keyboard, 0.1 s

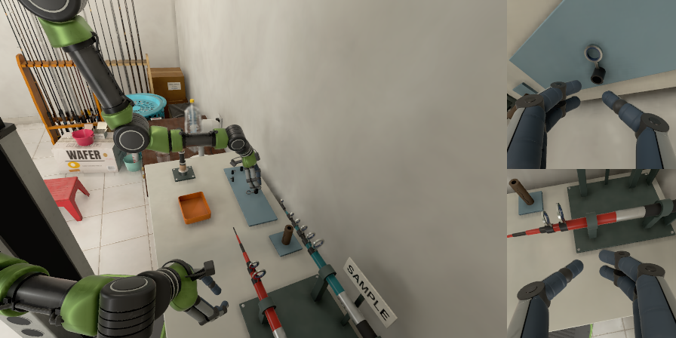R -30 570 266, 61 78 16, 28 -2 -96, 20, tips 0 -19 145, 12 18 146, -12 17 147. L 79 691 800, 37 86 -34, 30 24 92, 27, tips 0 22 145, 12 -21 147, -12 -22 147. Base. Camera 747, 5 61 79, 100 -9 0

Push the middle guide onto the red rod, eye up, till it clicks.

L> x1
